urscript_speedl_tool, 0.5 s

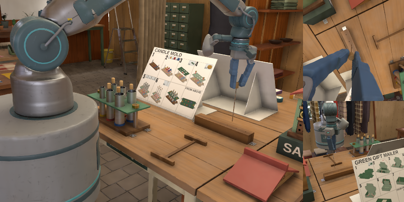R 324 303 1074, 0 100 0, -100 0 -6, 14. Base. Camera 522, 1 33 94, 100 -3 0

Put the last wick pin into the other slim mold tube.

speedl(in_tool([-0.067, 0.193, -0.070, 0.00, 0.00, 0.00]), a=5)
rq_move(221)
set_base([0.000, 0.000, 0.000])
